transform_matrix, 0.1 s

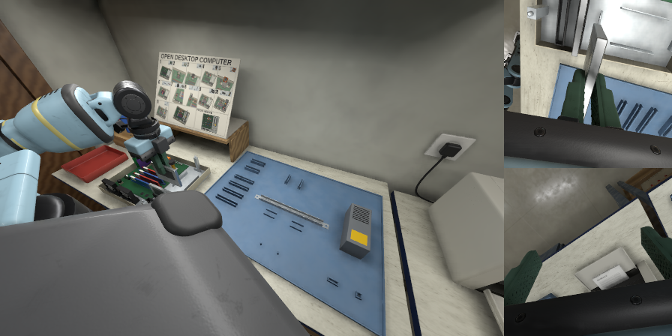R 331 -374 401, 0 0 -100, 0 100 0, 110. L 231 538 168, 0 0 -100, 92 39 0, 9. Base. Head 49 41. Camera 178 63 513, 49 56 -66, 75 -66 0
right matrix: -1.000 0.000 0.003 0.331 0.000 1.000 0.001 -0.374 -0.003 0.001 -1.000 0.401; gripper: 0.110
left matrix: -0.393 0.919 0.001 0.231 0.919 0.393 -0.004 0.538 -0.004 -0.001 -1.000 0.168; gripper: 0.009
base: 0.000 0.000 0.000
head: 0.852 0.721

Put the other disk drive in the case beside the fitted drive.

right matrix: -1.000 0.000 0.002 0.331 0.000 1.000 0.001 -0.374 -0.002 0.001 -1.000 0.400
left matrix: -0.399 0.917 -0.007 0.186 0.917 0.399 0.003 0.549 0.006 -0.005 -1.000 0.153; gripper: 0.000
head: 0.850 0.721
